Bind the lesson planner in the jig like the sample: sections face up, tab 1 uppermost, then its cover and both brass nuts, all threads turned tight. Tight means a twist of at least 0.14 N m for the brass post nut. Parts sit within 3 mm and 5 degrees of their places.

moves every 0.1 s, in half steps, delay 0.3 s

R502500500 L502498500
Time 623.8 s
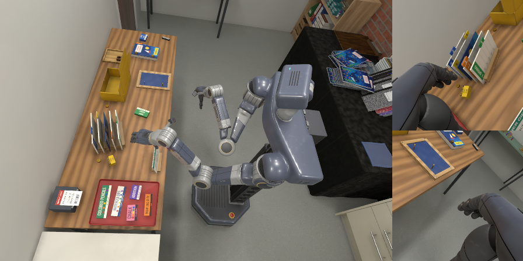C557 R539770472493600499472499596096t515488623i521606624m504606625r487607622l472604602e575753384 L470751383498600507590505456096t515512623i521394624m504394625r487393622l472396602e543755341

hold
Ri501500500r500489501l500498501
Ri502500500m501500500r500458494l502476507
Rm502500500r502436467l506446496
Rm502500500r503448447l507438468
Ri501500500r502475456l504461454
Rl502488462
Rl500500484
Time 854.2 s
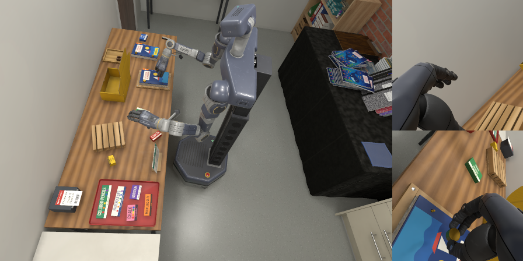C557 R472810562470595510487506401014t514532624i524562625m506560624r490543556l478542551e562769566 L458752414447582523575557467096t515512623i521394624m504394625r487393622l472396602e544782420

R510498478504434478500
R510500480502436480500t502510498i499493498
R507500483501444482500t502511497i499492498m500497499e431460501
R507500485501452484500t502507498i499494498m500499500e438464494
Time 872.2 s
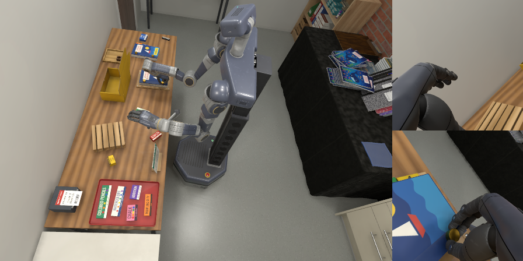C557 R477820551500600500591500542013t516532624i524560625m506559625r490543556l478542551e527769516 L458752414447582523575557467096t515512623i521394624m504394625r487393622l472396602e545782420

R500498498500492500500t500499500i499500500m500501500
R500498498500480500500t500498500i499502500m500502500
R502498500500466500500t500497500i500502500m500503500
R502498500500438502500t500496500i500503500m500504500
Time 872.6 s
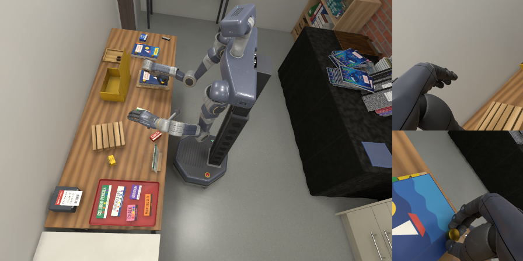C557 R477820551500600500590500544014t516531624i524561626m506560625r490543556l478542551e527769516 L458752414447582523575557467096t515512623i521394624m504394625r487393622l472396602e545782420

R502500502498408502500t500495500i500506499m500507500r500499504l500498502
R504500501500394500500l501497503
R504500501500392500500t499498500r500498507l501498505
R504500503498392500500i500501500m500501500
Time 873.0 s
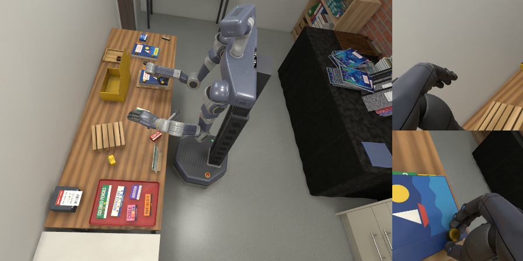C557 R477820551499600500568501574022t516528624i524565626m506564625r490543556l478542551e534773516 L458752414448582523575557467096t515512623i521394624m504394625r487393622l472396602e544782420

R504500503498392500500r500501503
R502500502500392502500r500500502l500500502
R502500500500392502500r500500502
R504498501500400502500l500500502
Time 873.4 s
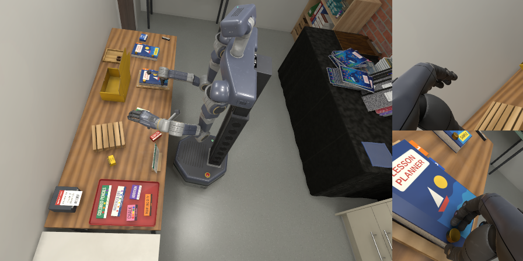C557 R477820551500600499492501600029t515525624i524569625m506569625r490541563l479539556e555781520 L459752414447582523575557467096t515512623i521394624m504394625r487393622l472396602e544782420

R504498503500410502500
R501500504498414500500r500499501l501500502
R501502504498418500500
R502500502500420502500
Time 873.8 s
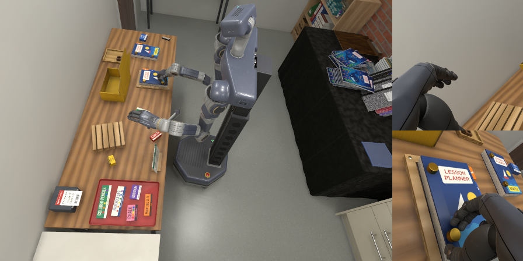C557 R478819551500600500425500566029t515525624i524569625m506569625r490541565l478539558e574782523 L459751414447582523575557467096t515512623i521394624m504394625r487393622l472396602e544782420

R502498500500416502500
R502498500500412502500
R500498500498406502500
R500498500498398502500
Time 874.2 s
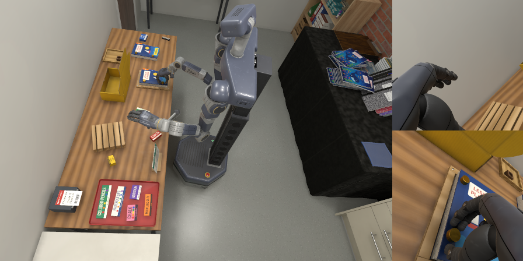C557 R478820551501600500401501510029t515525624i524569625m506569625r490540566l479539560e575782522 L458752414448582523575557467096t515512623i521394624m504394625r487393622l472396602e544782420

R500498500500394502500
R500498500500392502500
R502498500500390500500
R502498500500390500500
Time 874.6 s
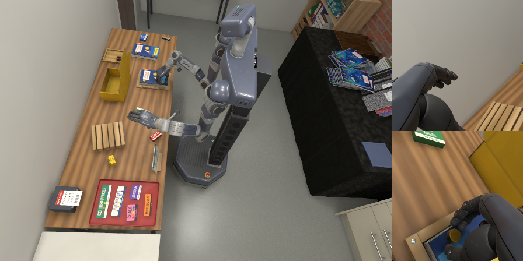C557 R478820552500600500419500442029t515525624i524569625m506569625r490540566l479539560e559782524 L458752414447582523575557467096t515512623i521394624m504394625r487393622l472396602e544782420

R502498500500396500500e425464542
R502498500500418500500
R502498500500438500500
R502498500500446500500
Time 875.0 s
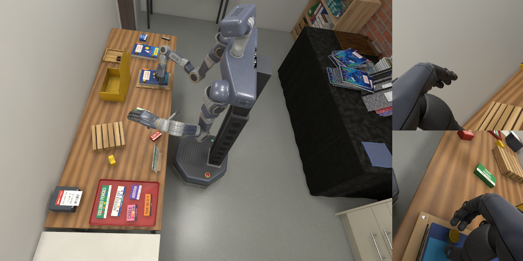C557 R477820552500600500487500401029t515525624i524569625m506569625r490540566l479539560e540776533 L458752414447582523575557467096t515512623i521394624m504394625r487393622l472396602e544782420

R500498498500448502500e486480538
R500498498500446502500e495478558
R502500500500444500500e492474562
R502500500500442500500e484470552
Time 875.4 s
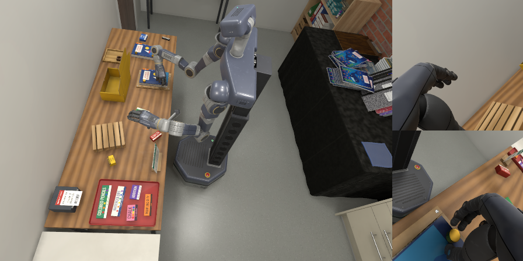C557 R477819551500600500536500407029t515525624i524569625m506569625r490540566l479539560e530770539 L458752414447582523575557467096t515512623i521394624m504394625r487393622l472396602e544782420

R502500500500450500500e483472535
R502500498500472500500
hold
hold
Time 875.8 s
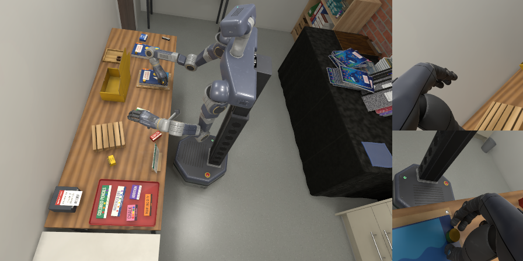C557 R477819552500600500571500429029t515525624i524569625m506569625r490540566l479539560e529765551 L458752414448582523575557467096t515512623i521394624m504394625r487393622l472396602e544782420

hold
R502498500t500505500i500494500m500494500
Ri500490500m500490500
Ri500495500m500495500
Rt500504500i500495500m500495500
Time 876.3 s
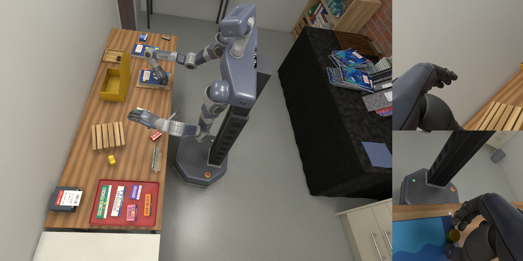C557 R477820552500600500576500435029t515525624i524569625m506569625r490540566l479539560e528764552 L458752414447582523575557467096t515512623i521394624m504394625r487393622l472396602e544782420

Rt500504500i500499500m500501500
Rt500504500
Rt500503499i499497499m500497499l500500499
Rt501508497i499494498m500493497r500500497l500500498
Rt501508497l501500497
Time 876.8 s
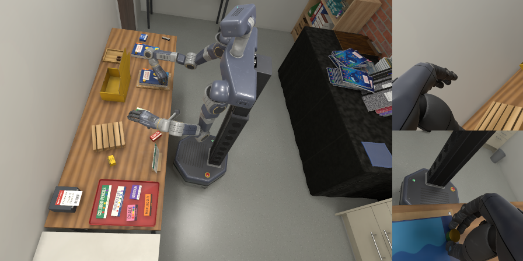C557 R477819552500600500576500435017t515531625i524562626m506564626r490540566l479539560e528764552 L458752414447582523575557467096t515512623i521394624m504394625r487393622l472396602e544782420

Rt501509497i499493498m499493497r500500497
R502498500500506500500m499494498r500500497l501501497
R502498500500522500500t501509498r500500497
R502498500500548500500r500500497l500500498
R502500500500578500500t501510497r500500497l500500498
R502500498500600500500l500500498
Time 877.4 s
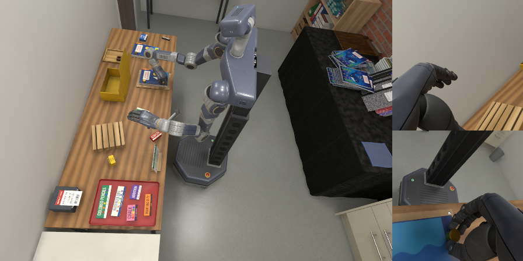C557 R477820552500600500573500432014t515532624i524561625m506561625r490540562l479540556e528764552 L458752414448582523575557467096t515512623i521394624m504394625r487393622l472396602e544782420

R502500498500610500500i499493498r500501497l500501498
R502500498500610500500t502511497m500495498l500501498
R502500498500610500500t502513497i498493498m500494498
R502500498500610498500i498492498r500501499l500501499
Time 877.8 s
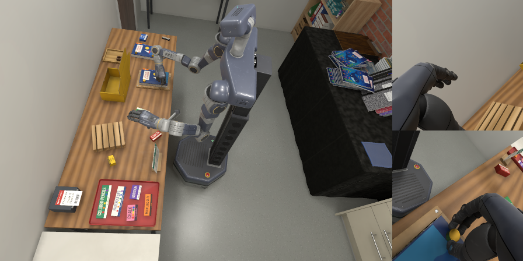C557 R477820552500600500520500402014t514532624i524561625m506561625r490540559l479540553e536770550 L458751414447582523575557467096t515512623i521394624m504394625r487393622l472396602e544782420

R502500498500610498500t503514496
R503500496502610498500r500502499l500501499
R503502496502610498500
R502502498500606500500
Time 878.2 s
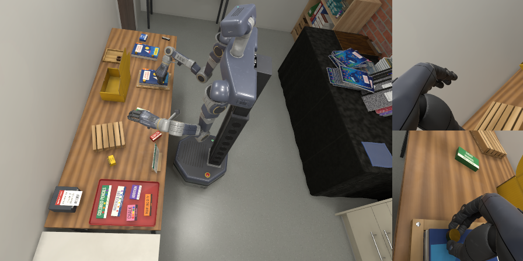C557 R478820552500600500440500420014t514532624i524560626m506560625r490541557l478541551e552779538 L459752414447582523575557467096t515512623i521394624m504394625r487393622l472396602e544782420

R502502498500598500500
R501502496502592498500
R501502496502586498500
R503502496500582498500
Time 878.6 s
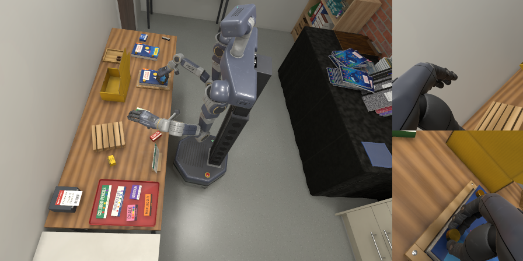C557 R478820552500600499401500488013t515532624i524561626m506560625r490543556l478542551e569782524 L458752414447582523575557467096t515512623i521394624m504394625r487393622l472396602e544782420

R500502498500582498500
R500502498500588498500
R502502498502592498500
R502502498503598496500
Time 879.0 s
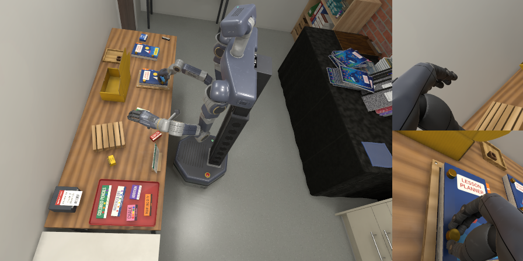C557 R478819551500600499413500550014t515532624i524561626m506561625r490543556l478542551e576782521 L458752414447582523575557467096t515512623i521394624m504394625r487393622l472396602e544782420

R500502500500606498500
R500502498500610498500
R500500498500610498500
R500500498500590498500
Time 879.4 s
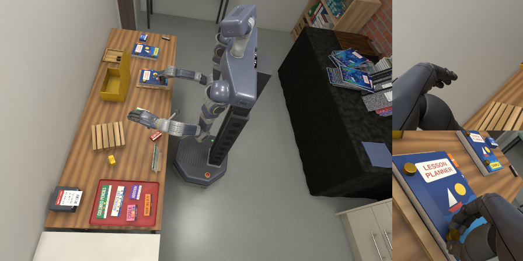C557 R478820551500600500467500594014t515532624i524561626m506560625r490543556l478542551e568782526 L458752414447582523575557467096t515512623i521394624m504394625r487393622l472396602e544782420

R500500498500562498500
R502498498500546500500
R503498496500542500500e462486505
R500498498500540500500e464486497
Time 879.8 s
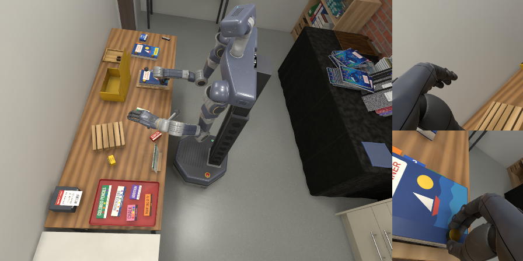C557 R477820551500600500538500593014t515532624i524561626m506560625r490543556l478542551e547779530 L458752414448582523575557467096t515512623i521394624m504394625r487393622l472396602e544782420

R500498502500540500500t502513496i498490496r499501500e464486466
R500498500500544502500e462482444
R500498498500546502500e460478443
R500498498500544500500e456474453
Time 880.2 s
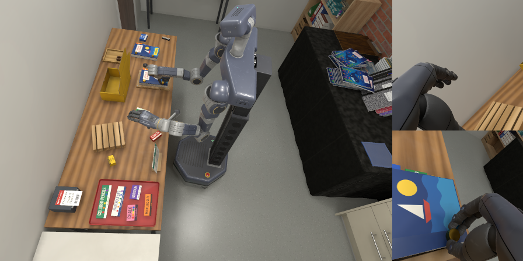C557 R477820551500600501565500576014t515532624i524561626m506560625r490543556l478542551e538776529 L458752414447582523575557467096t515512623i521394624m504394625r487393622l472396602e544782420

R500498498500544500500e456470465
R500498498500534500500
R502498498500516500500e482486490
hold
